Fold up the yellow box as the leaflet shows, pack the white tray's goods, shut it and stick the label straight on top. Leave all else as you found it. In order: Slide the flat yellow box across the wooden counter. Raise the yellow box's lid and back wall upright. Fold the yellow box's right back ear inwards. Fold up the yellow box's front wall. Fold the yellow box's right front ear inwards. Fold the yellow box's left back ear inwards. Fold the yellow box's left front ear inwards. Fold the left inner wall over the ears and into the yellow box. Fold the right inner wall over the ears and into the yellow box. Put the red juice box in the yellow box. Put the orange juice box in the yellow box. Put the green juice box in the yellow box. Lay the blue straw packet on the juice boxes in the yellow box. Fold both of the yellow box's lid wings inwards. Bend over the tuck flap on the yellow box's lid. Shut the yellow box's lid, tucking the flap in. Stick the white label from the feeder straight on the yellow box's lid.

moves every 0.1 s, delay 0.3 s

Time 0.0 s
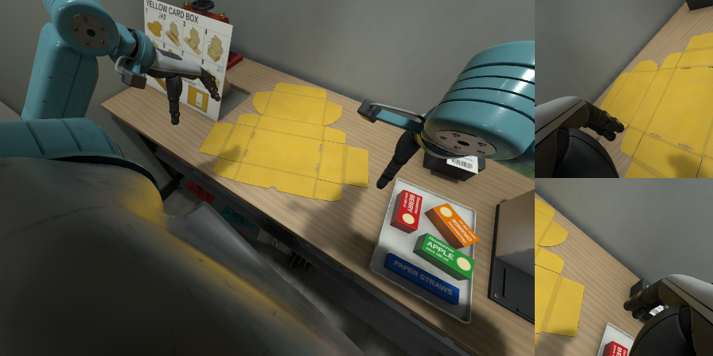C558 R560574305500600500568500573096t515488623i521606624m504606625e599534239 L458576347500600500432500427096t515512623i521394624m504394625e396574299 E543558

hold
B501502506
B505507520
B509513538
B513517552
B514519558
B513519557
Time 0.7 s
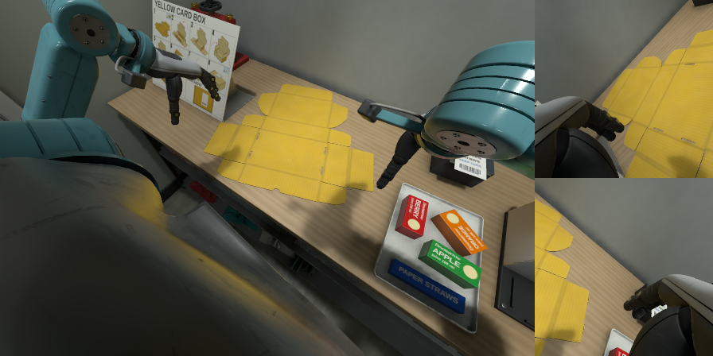C558 R560574305500600500568500573096t515488623i521606624m504606625e599534237 L458576347500600500432500427096t515512623i521394624m504394625e397574300 E543558

B511517549
B508511534
B504505515
hold
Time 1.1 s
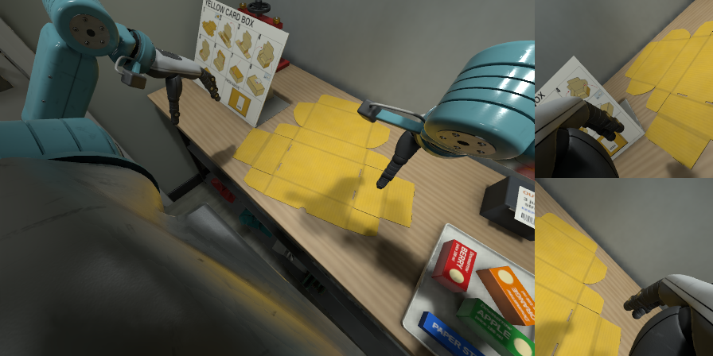C558 R560574305500600500568500573096t515488623i521606624m504606625e600534236 L458576347500600500432500427096t515512623i521394624m504394625e398574299 E543558

hold
hold
hold
hold
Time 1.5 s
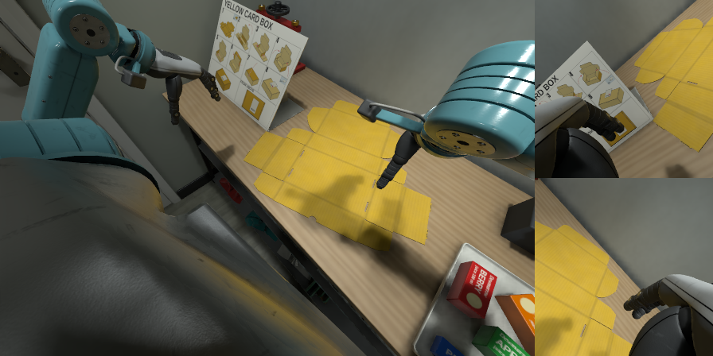C558 R560574305500600500568500573096t515488623i521606624m504606625e599534239 L458576347500600500432500427096t515512623i521394624m504394625e396574299 E543558

hold
R499501500500500501500
R496503501500501504500
R491506503501502508500e500503500
R485508504501502512500e500504500
R480510505502503517500e501506499
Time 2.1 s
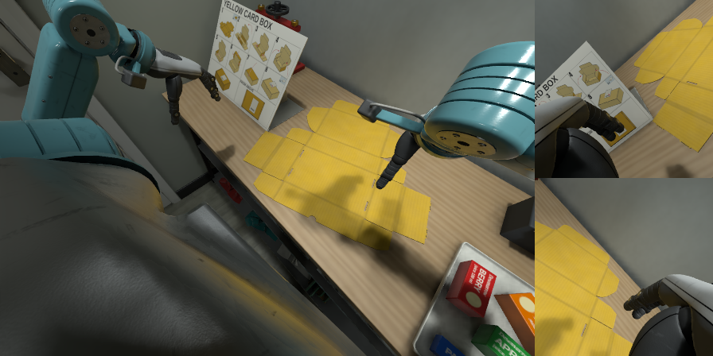C558 R560574305499600500568501573096t515488623i521606624m504606625e599534239 L458576347500600500432500427096t515512623i521394624m504394625e396574299 E543558

R475512506502505522500e501509498
R470512506501508527500e501511498
R465510507501510531500e501514498
R462507508500512535500e501516497
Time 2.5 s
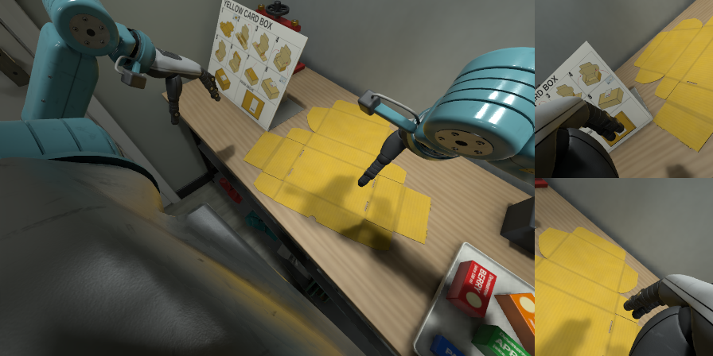C558 R552578307478598503570514571096t515488623i521606624m504606625e599536239 L458576347500600500432500427096t515512623i521394624m504394625e396574299 E543558

R461502509498515540500e501516496
R461495511496518544500e500517496
R463489513493521547500e500520495
R468483516490524551500e499521495
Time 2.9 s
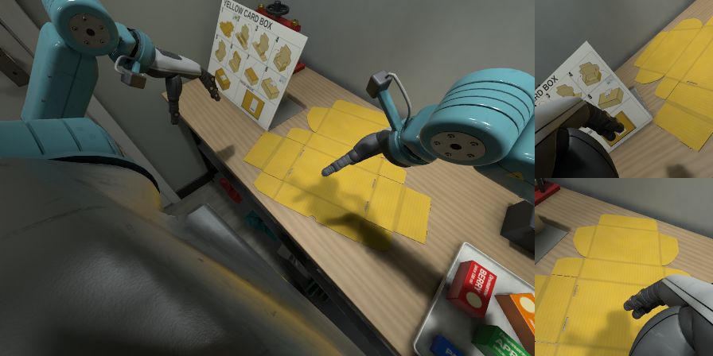C558 R535581310437577510566546560096t515488623i521606624m504606625e599541238 L458576347500600500432500427096t515512623i521394624m504394625e396574299 E543558

R476478520488526554500e499522494
R487474524485527556500e499522493
R500473528482529558500e498522493
R514474532480530560500e497523492
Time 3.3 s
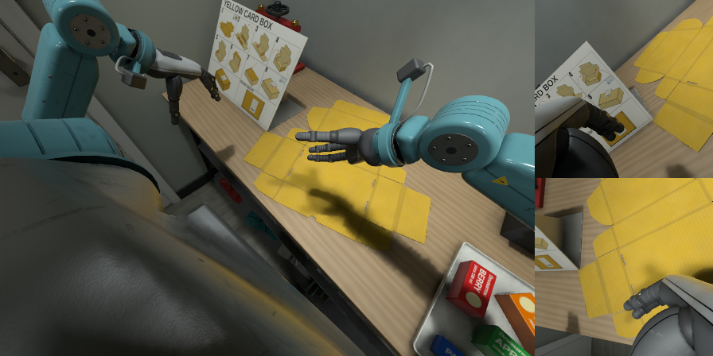C558 R519573317407521531531589534096t515488623i521606624m504606625e599549236 L458576347500600500432500427096t515512623i521394624m504394625e396574299 E543558

R530477534479530562500e496523492
R545483536479530564500e496522492
R560490537479531566500e495520493
R575496537481532567500e494517496
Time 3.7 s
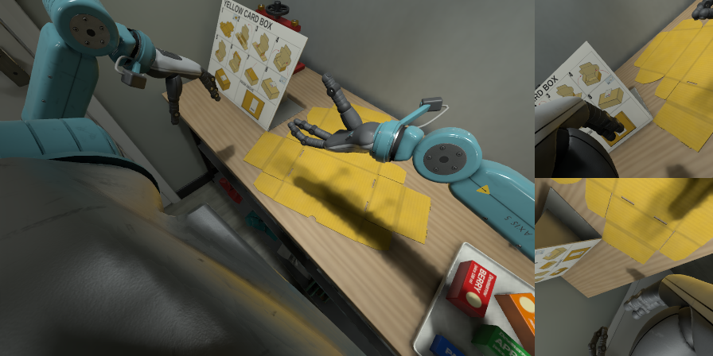C558 R522559331438463570458590510096t515488623i521606624m504606625e598559234 L458576347500600500432500427096t515512623i521394624m504394625e396574299 E543558

R588502534485534567500e493513499
R600512529487536567500e492509502
R604520520490537566500e491506505
R598527510493537563500e491503508
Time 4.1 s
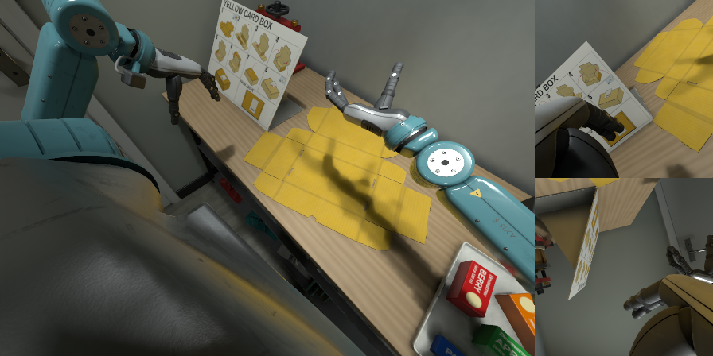C558 R553556348518466592406521527096t515488623i521606624m504606625e596567231 L458576347500600500432500427096t515512623i521394624m504394625e396574299 E543558

R587534500495536558500e491500510
R572538492496534552500e491498511
R557540486495532548500e491497511
R541541483495529544500e492497511
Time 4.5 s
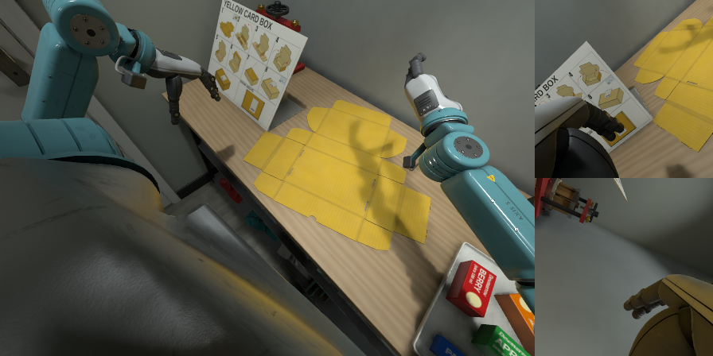C558 R597568354570525567449451571096t515488623i521606624m504606625e592570233 L458576347500600500432500427096t515512623i521394624m504394625e396574299 E543558

R528541482495527540500e492497510
R516538481496524535500e493497509
R507534482496521531500e494497507
R501530483495517527500e495497506
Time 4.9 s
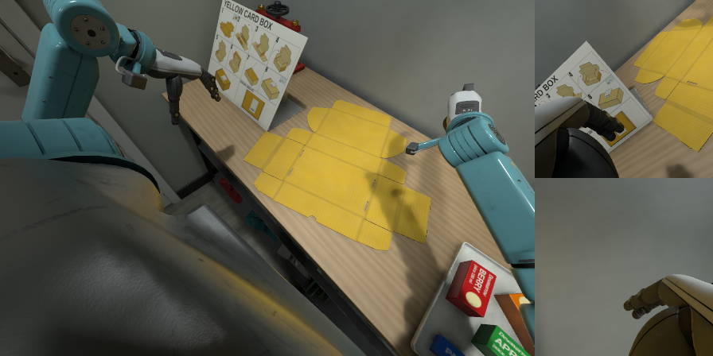C558 R619588346557575533524447581096t515488623i521606624m504606625e589569237 L458576347500600500432500427096t515512623i521394624m504394625e396574299 E543558

R497525486495514522500e496497506
R496519489496511517500e497498504
R496513492497508512500e498498503
R497507495498505507500
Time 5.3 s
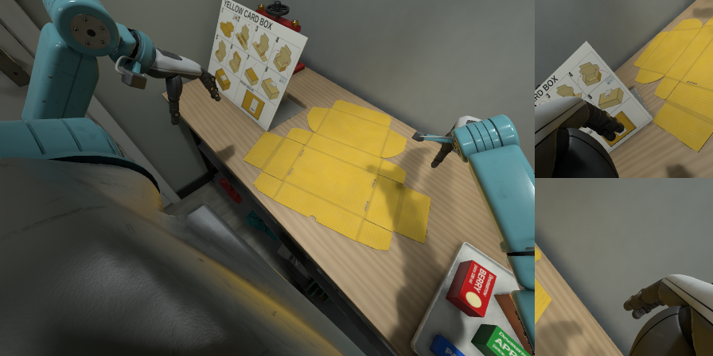C558 R621603338525596514565472571096t515488623i521606624m504606625e587568240 L458576347500600500432500427096t515512623i521394624m504394625e396574299 E543558

R498502498500502503500
hold
R500501500500500500500
hold
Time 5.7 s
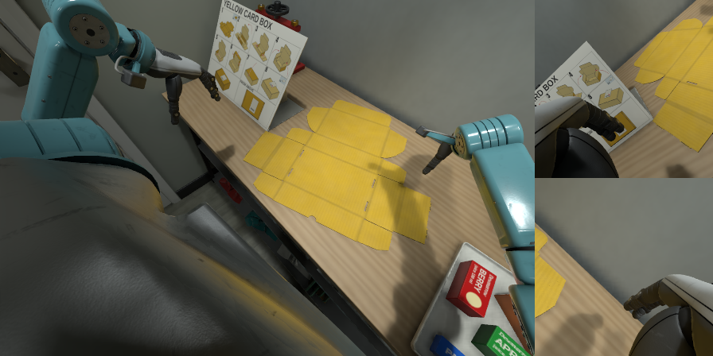C558 R619608335511599509575486564096t515488623i521606624m504606625e586567241 L458576347500600500432500427096t515512623i521394624m504394625e396574299 E543558

Rt500501500i500499500m500499500 Lt500499500i500501500m500501500
Rt500506501i500494501m500493500 L513507508501502500500t500494501i500506501m500507500
Rt500507501m500497500 L530515519503504500500i500506501m500504500
Rt500514503i500488502m500494500 L541521525504505500500t500485503i500510502m500507500
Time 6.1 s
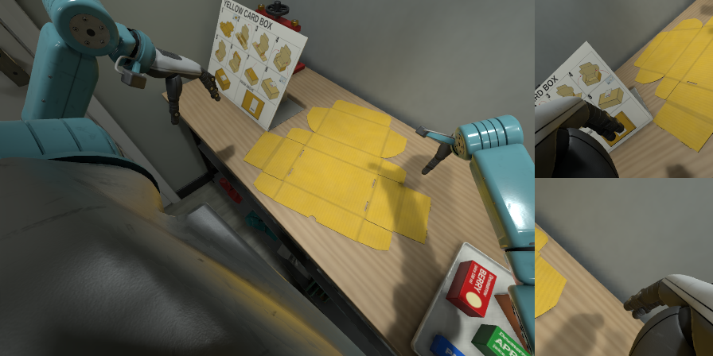C558 R618608334511599509576486564096t515488623i521606624m504606625e586568241 L458576347500600500432500427096t515512623i521394624m504394625e396574299 E543558

Rt500504500i500497500m500497500 L544522527505506500500t500496500i500503500m500503500
Ri500498500m500495500 L544522527505506499500t500498500m500501500
Rt500507500i500496500 L544522527505506499500t500487501i500508501m500505501
Rt500499500i500501500m500499500 L541520525504506499500t500501500i500501500m500503500
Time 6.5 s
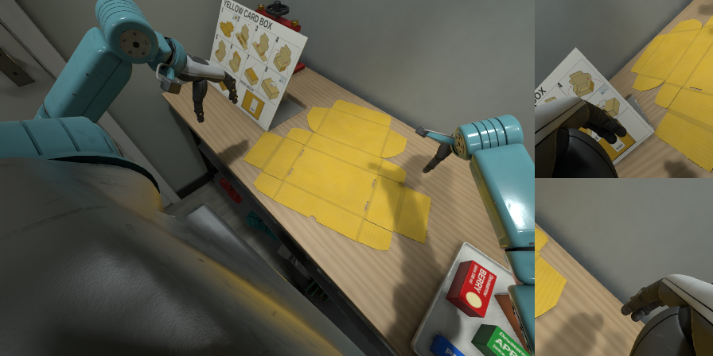C558 R618608334511599509576486564084t515499625i521595626m504600625e585568241 L470582355499600504428502431084t515501625i521404626m504401625e397570305 E543558

Ri500501500m500499500 L536518522504505499500t500490501i500507501m500504500
L532517521504504499500t500507499i500496499m500500499e521494523
L535519524504504499500m500499500e533525517
L541521526505506499500e543541513
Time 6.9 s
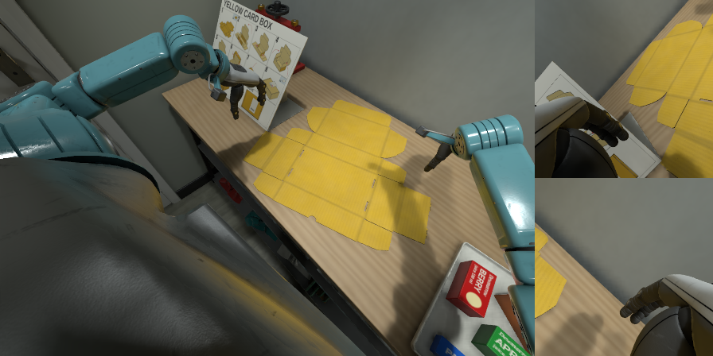C558 R618608334511599509576486564080t515501625i521595626m504597625e585568241 L488591366500600510422506438075t515496626i521407626m504405626e401559320 E543558

L545522526505507499500
L545521526505506499500
L544521526505506500500
L541521525505506500500
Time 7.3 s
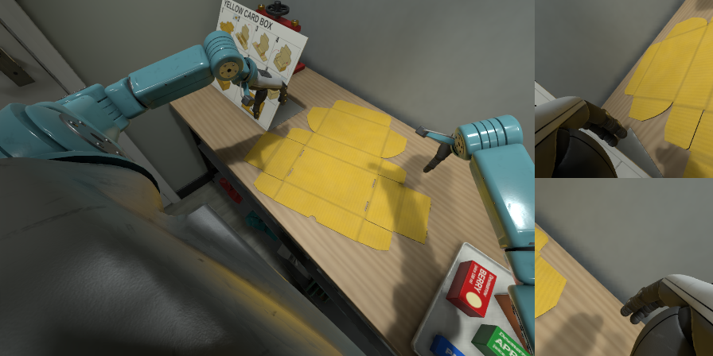C558 R618609334511599509576486564083t515498625i521596626m504596625e585568241 L504599376501599515418510444082t515501625i521405626m504404625e415565328 E543558

L526513516
L510505506
hold
hold
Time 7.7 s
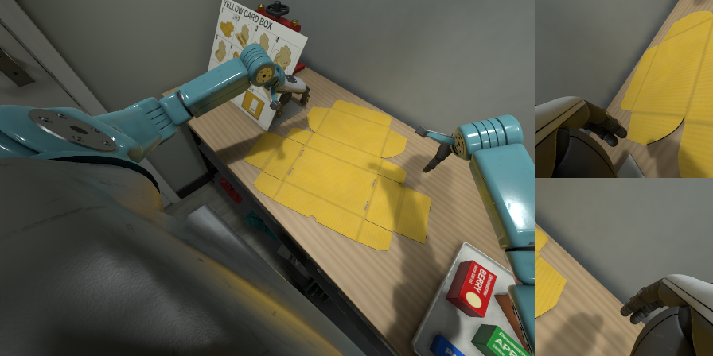C558 R618609334511599509576486564083t515498625i521596626m504596625e585568241 L521608387503598521413513452082t515502625i521404625m504404625e435575331 E543558

L500500500 E498500
E482499
E453496
E419493
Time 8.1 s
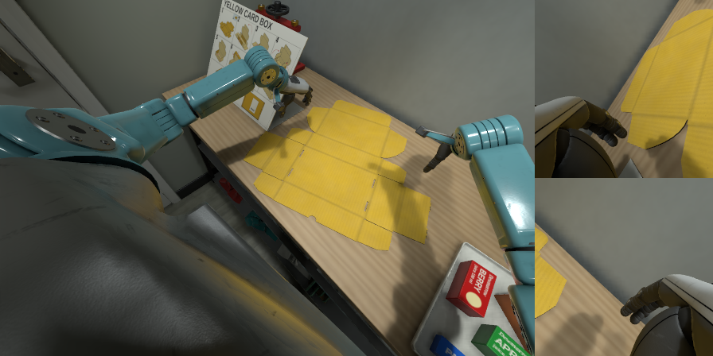C558 R618608335511599509576486564083t515498625i521596626m504596625e585568241 L522609388503598522413513452082t515502625i521404625m504404625e437576332 E543558

E393491
E381490
E387491
E410493
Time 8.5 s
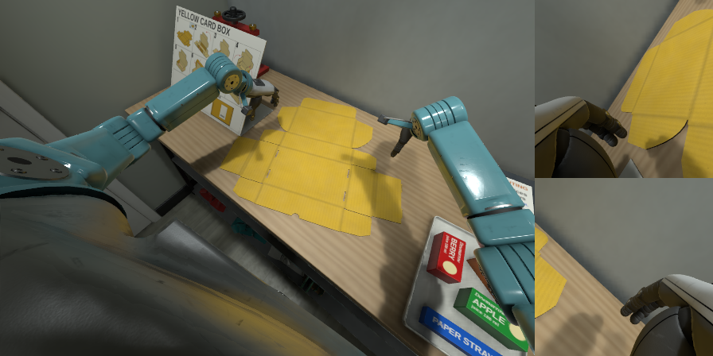C557 R593609358509599511560486579083t515498625i521596626m504596625e581568260 L487609388498598522426514434082t515502625i521404625m504404625e417576315 E530557

E444496
hold
hold
hold
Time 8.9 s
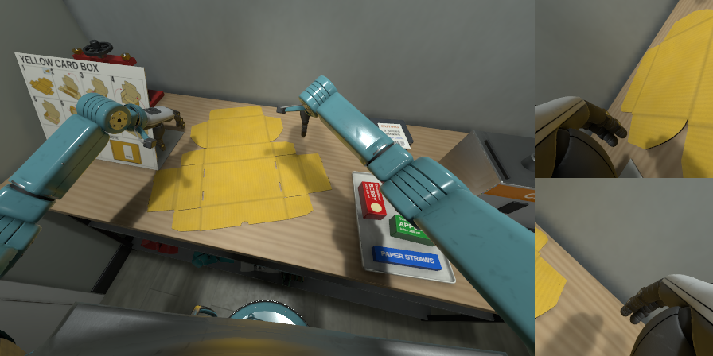C555 R527610386503599514518486597083t515498625i521596626m504596625e560569293 L418609366489598519463514408082t515502625i521404625m504404625e388577269 E503555

hold
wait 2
R501513500 L500514500
R502527500 L501527499
R501534500499500500500 L501534499
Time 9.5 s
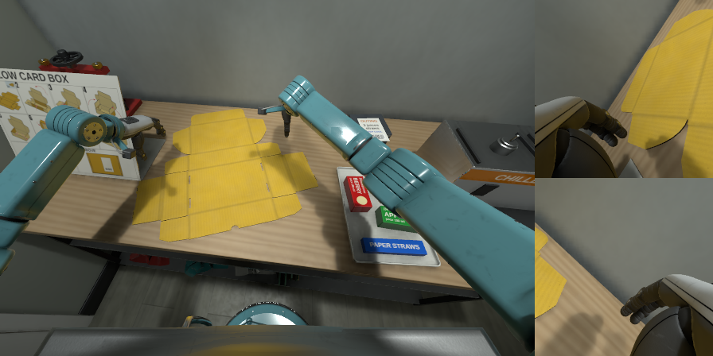C555 R517610387502599514512486598083t515498625i521596626m504596625e556569296 L411610361488598518469513406082t515502625i521404625m504404625e386577262 E500554

R501530500 L501531500
R501519499 L501519500
L500507500
hold
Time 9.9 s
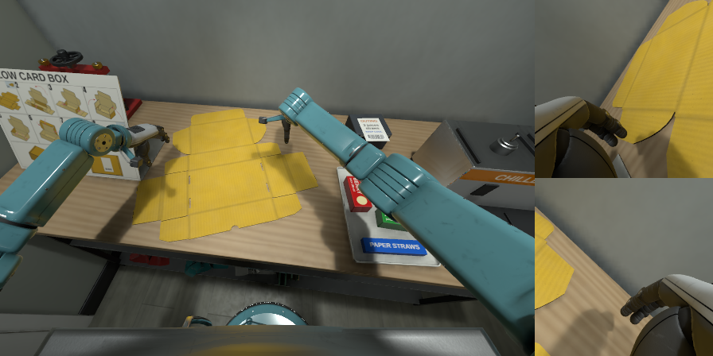C555 R518619387502599513512486598083t515498625i521596626m504596625e554571295 L411619360488598518469513406082t515502625i521404625m504404625e388580261 E500554

R500500500
R500501500 L500500500
R500503500 L500502500
R500505500 L500505500
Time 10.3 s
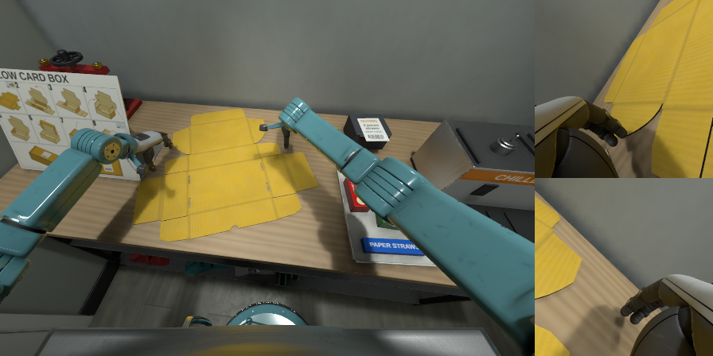C554 R518623387502599513512487598083t515498625i521596626m504596625e553572294 L411624361488598518469514406082t515502625i521404625m504404625e389582260 E500554

R500505501 L500506500
R500505501 L500506500
R500505500 L500506500
R500506499 L501506500
